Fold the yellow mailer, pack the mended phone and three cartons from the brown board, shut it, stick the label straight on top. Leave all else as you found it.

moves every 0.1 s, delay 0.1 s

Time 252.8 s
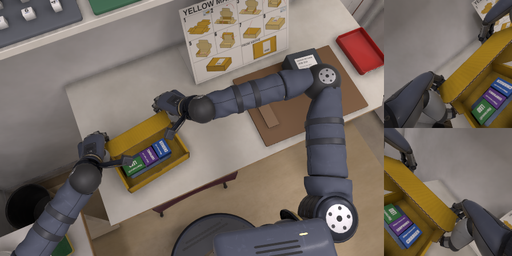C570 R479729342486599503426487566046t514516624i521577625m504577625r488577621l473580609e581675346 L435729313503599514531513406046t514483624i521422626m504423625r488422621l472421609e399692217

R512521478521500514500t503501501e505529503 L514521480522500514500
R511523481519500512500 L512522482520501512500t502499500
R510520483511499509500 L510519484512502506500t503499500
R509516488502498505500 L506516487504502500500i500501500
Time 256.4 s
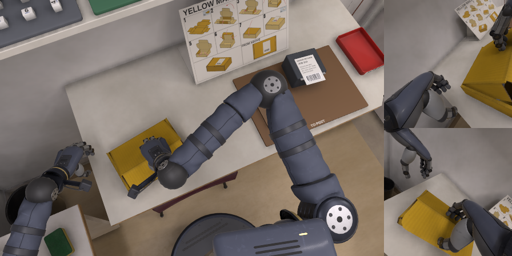C570 R469731308499600501445499583056t515511624i521582625m504583625r488583621l473585609e545670338 L417740310515599506493508401045t515483625i521423625m504423625r488422621l472421609e398692201

L508509536502535500500
L511510536503535499500
Rm500499500 L516515535504532498500
Ri499500500 L524522533505527497500
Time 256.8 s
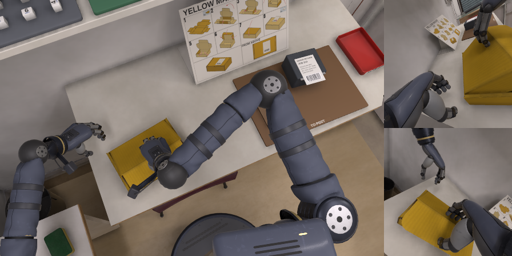C570 R469731308499600501445499583056t515511624i522582625m504583625r488583621l473585609e545670338 L420743326518598499444510418045t515483625i521423625m504423625r488422621l472421609e401698226

L530527529505521496500e522517544
L534529524505514496500
L527523516504508497500
Rm500499501 L513511506
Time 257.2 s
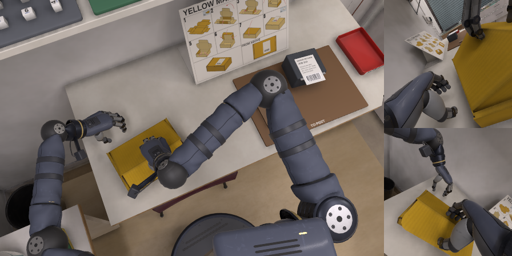C570 R469731308499600501445499583056t515511624i521583625m504583625r488583621l473585609e545670338 L434755338524597500424519438045t515483625i521423625m504423625r488422621l472421609e410706247

L502502501
L499500499501500500500
R500501500m500499500
hold
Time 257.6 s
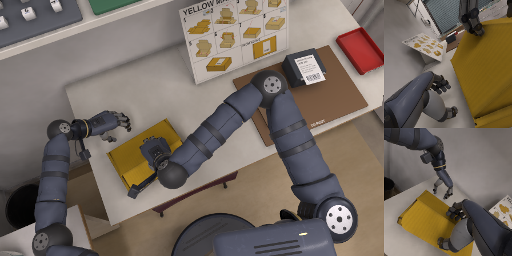C570 R469731308499600501445499583056t515511624i521582625m504583626r488583621l473585609e545670338 L435757339525597501423521440045t515483625i521423625m504423625r488422621l472421609e412709249

L503503497
L508508490
R500501500501500501500 L511509485
R501502500504501503500 L510506486500501499500
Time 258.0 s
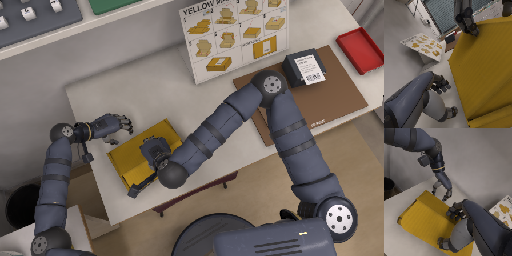C570 R469731308499600501445499583056t515511624i521582625m504582626r488583621l473585609e545670338 L438759336525597501423520439045t515483625i521423625m504423625r488422621l472421609e411710246

R500503502506501504500 L507503491
R498503505
R496503507502500501500
R495504508m500501500
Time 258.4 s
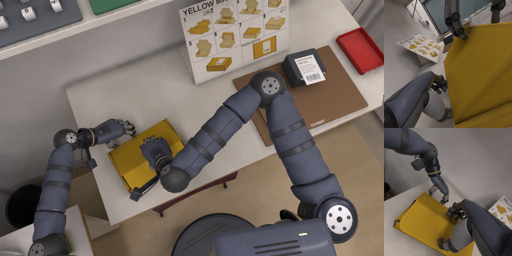C570 R469733310495600507446492584057t515510624i521582625m504582626r488583621l473585609e544670338 L440760333525597501423521440045t515483625i521423625m504423625r488422621l472421609e409711242

R496507507501500501500t500503501
R497512506504500503500
R497514505505500503500t500505501
R497513505504500502500t500506500e495504499
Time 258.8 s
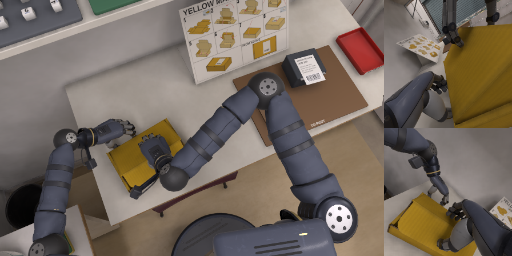C570 R467736312493599511446487583059t515508625i521582625m504582626r488583621l473585609e544672338 L440760333525597501423521440045t515483625i521423625m504423625r488422621l472421609e409711242

R497510505503500502500e497501499
R497508505t501507500
R499509503504500502500t501507500
R502512499509501505500i500497500m500498500r500494500l500494500
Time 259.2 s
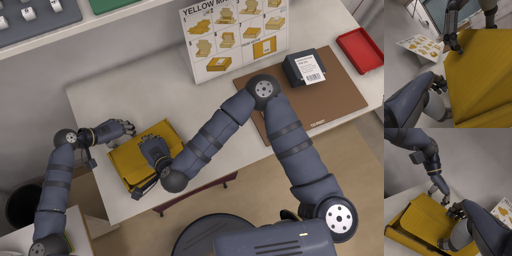C570 R466740314490598514446483582059t515508625i521582625m504582626r488583621l473585609e543673338 L440760333525597501423521440045t515483625i521423625m504423625r488422621l472421609e409711243

R504516495512501508500i500496500 Li501500501
R503517494514500509500
R503515495512500508500
R502510497508500506500
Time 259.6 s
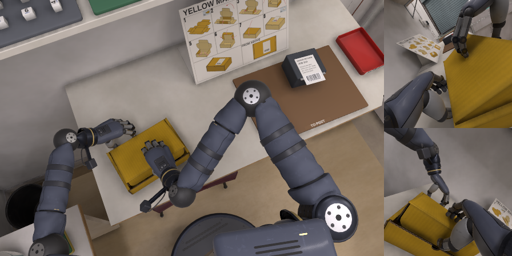C570 R467746312480593531449463578056t515509625i521580625m504582626r488577621l473579609e537678336 L440760333525597501423521440045t514483625i521423626m504423625r488422621l472421609e409711243

R500504498500500500500m500498499
R498499499488500492500e510493505
R497498501479500486500 Li501500499
R498499501476500485500 Li501500499
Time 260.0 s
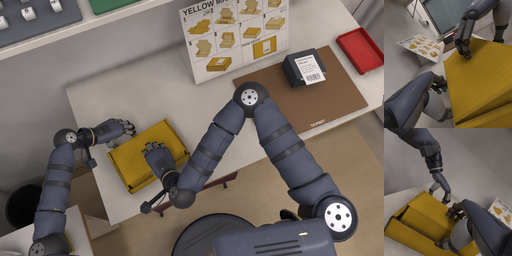C570 R467747311485596524448471580058t515509625i520580625m504583625r488577621l473579609e536679335 L440760333526597501423521440045t515483625i521423626m504423625r488422621l472421609e409711243

R498502500478500487500i500497500m500496500r500498500l500499500
R499504500481499489500t500508499i500495500m500495500l500498500e510502505
R499505500486499492500t500507499i500496500r500498500
R500505500491500495500i501500500m500501500r500507500l500506500
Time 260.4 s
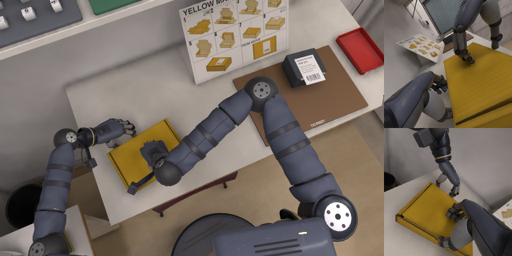C570 R467748311503600495446506584048t515516624i520579625m504579625r488576621l473578609e543679339 L440760333526597501423521440045t515483625i522423625m504423625r488422621l472421609e409711242

R501505499494500497500t500494500i501505500m500504500l500507500
R500504499497500498500i501505500l500506500
Ri501505500
R500501500t500498500
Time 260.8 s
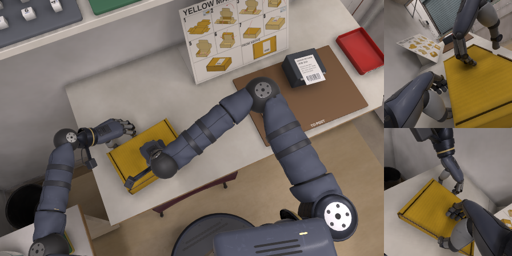C570 R467749310507599488446514583054t515512624i521581625m504582625r488583621l473584609e544680339 L440760333525597501423521440045t515483625i522423625m504423625r488422621l472421609e409711242

Li500499501
Ri500504500
hold
R500495500t500509500i500492500m500492500r500492500l500491500 L497497502
R500485500t500505500i500498500m500499500r500494500l500494500 L492491507i500500499
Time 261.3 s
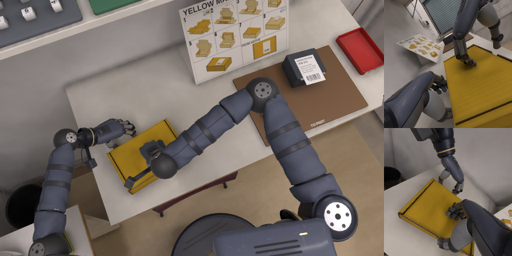C570 R467749310507599488446514583056t515511624i521582625m504582625r488583621l473584609e544680339 L440760333526597501423521440045t515483625i521423626m504423625r488422621l472421609e409711242

R503472503t501516498i500491499m500497499r500495500l500495500 L485479504
R509462506t502528493i499485497m500493498r500495500l500497500 L478466493e492482493
R521466513502500501500t500503500i500495500m500496500l500496500 L474459482e487479482
R536482523503500503500t499494502i500499501m500497501r500496500 L474460474502500501500e484479474
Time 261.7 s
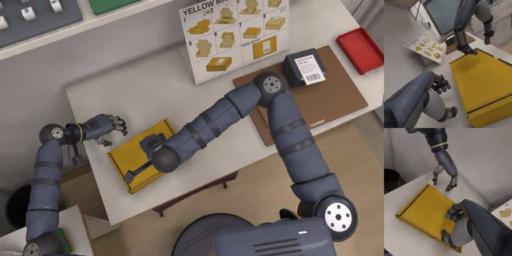C570 R470736313507599488446514583022t516534621i521568624m504574624r488574621l473576609e547675340 L432749332526597501423521440045t515483625i521423625m504423625r488422621l472421609e408707243

R546494532504500504500t499490503m500502501 L476469466504500501500
R549498535505500505500t501510498i500494499m500498500e564499510 L480479457506501502500
R549499534505500505500t500498500i500501500m500497500e567502505 L483486450507501502500
R548499532505500504500i500502501e569505500 L483488447507501501500
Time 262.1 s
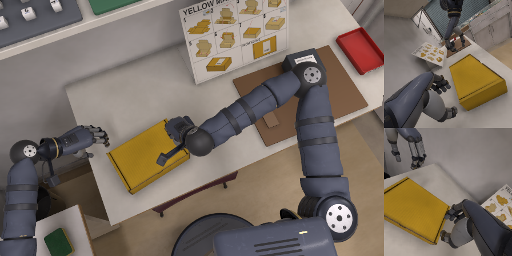C570 R489734327500600495446504584026t516530623i521568625m504574625r488572621l473574609e571672345 L422737316523597508422523442045t515483625i521423625m504423625r488422621l472421609e401700226

R548498532505500504500i500504501e569507493 L487492459506501501500
R548498534505501505500e569509486 L495497481
R549499535504501505500 L500500497
R549500535504500504500
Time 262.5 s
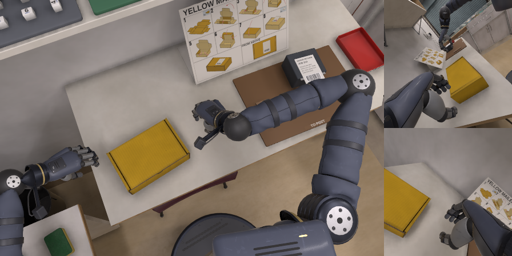C570 R510733342492600502446494584034t515523624i521571626m504571625r488572621l473574609e601675343 L418734302521596515421526445045t515483625i521423625m504423625r488422621l472421609e399699207

R548499534505500504500
R548498533505500505500
R548498533505500505500
R549499534505501505500
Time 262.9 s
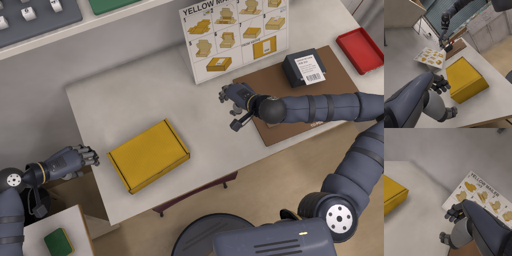C570 R531732357485598509447484583034t515522624i521571626m504571625r488572621l473574609e629683329 L418734302522597515421526445045t515483625i521423625m504423625r488422621l472421609e399699207

R549499534505501505500
R548499534505500505500
R548499534505500505500
R548499533505501505500
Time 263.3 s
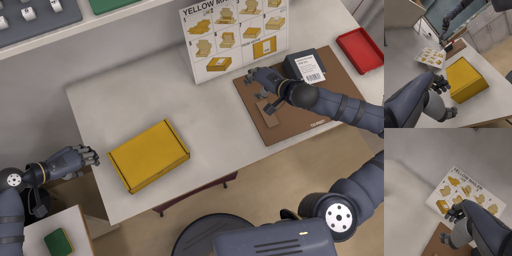C570 R552732373478596516448474582034t515522624i521571626m504571625r488572621l473574609e646688311 L418734302522597515421526445045t515483625i521423625m504423625r488422621l472421609e399699207

R548498533505501505500e512507475
R548498534505500505500e508507481
R548499534505500504500e506505487
R548499534505500504500e503503492
